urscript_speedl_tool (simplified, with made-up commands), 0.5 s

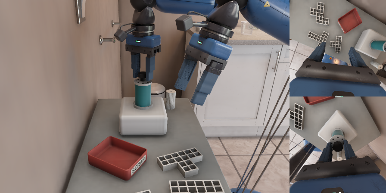R -4 245 708, 0 100 0, -84 0 54, 38. L 103 213 501, -34 93 -10, -29 0 96, 76. Base. Camera 428, 0 41 91, 100 -1 0

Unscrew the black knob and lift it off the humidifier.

right: speedl(in_tool([0.000, 0.000, 0.000, -0.01, 0.01, 0.73]), a=5)
right: rq_move(255)
left: speedl(in_tool([0.000, 0.000, 0.000, 0.00, 0.00, 0.00]), a=5)
left: rq_move(49)
set_base([0.000, 0.000, 0.000])
